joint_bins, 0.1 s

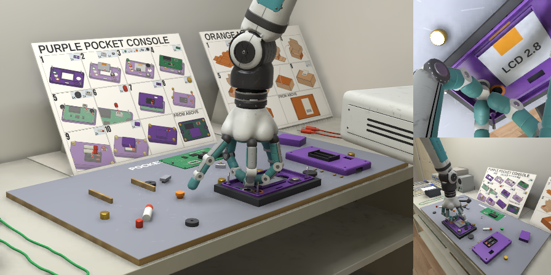R joints -36 30 127 0 23 -155, 389 240 35, 0 0 -100, -98 -18 0, 12, tips 0 -13 132, 103 -34 137, 8 11 132, -9 11 132, -104 -34 137. Torso joints 709. Base. Camera -617 859 424, 86 -45 -25, -46 -89 2

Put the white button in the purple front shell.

128 130 128 128 127 128 16 128 128 128 128 128 128 128 128 128 128 128 128 128 128 128 128 128 128 128
